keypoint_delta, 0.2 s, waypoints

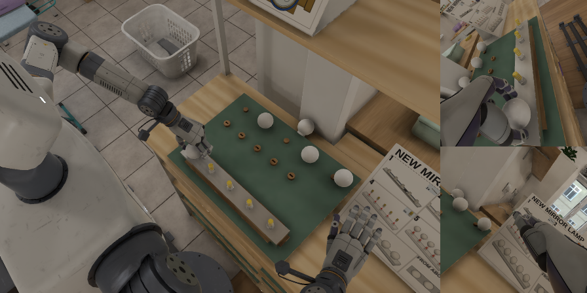R 205 887 232, 27 88 38, 51 -47 72, 30, tips 55 104 75, 27 143 97, 4 153 102, -17 145 97, -40 123 85. L -193 944 563, 0 100 0, -91 0 41, 60, tips 15 -9 124, 24 -84 125, 6 -84 125, -10 -40 66, -22 -39 60. Base. Camera 1022, -10 85 52, 99 12 0

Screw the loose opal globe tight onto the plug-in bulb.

R500500500t500500500i500499501m500500500r500500500l500500500 L499500501490500478512500521t500500500i500500500m500500500r500500500l500500500 B500500500
